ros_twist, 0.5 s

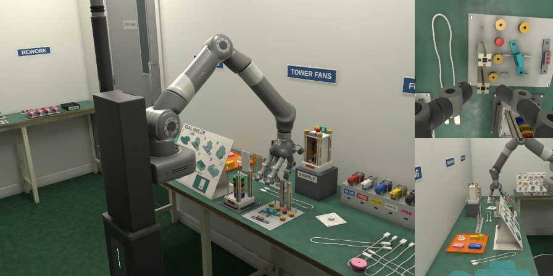R 575 -138 151, -5 0 -100, -100 -1 5, 29, tips 0 -27 176, 30 124 157, 0 25 178, -30 123 159. Base. Camera -709 -1259 881, 59 75 -31, 78 -63 -4

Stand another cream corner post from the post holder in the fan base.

twist: {linear: {x: 0.001, y: 0.000, z: -0.032}, angular: {x: 0.00, y: 0.00, z: 0.00}}
gripper: {position: 0.029}
thumb: {thumb_x: 0.000, thumb_y: 0.000, thumb_z: 0.000}
index: {index_x: 0.000, index_y: 0.000, index_z: 0.000}
middle: {middle_x: 0.000, middle_y: 0.000, middle_z: 0.000}
ring: {ring_x: 0.000, ring_y: 0.000, ring_z: 0.000}
cmd_vel: {linear: {x: 0.000, y: 0.000}, angular: {z: 0.000}}
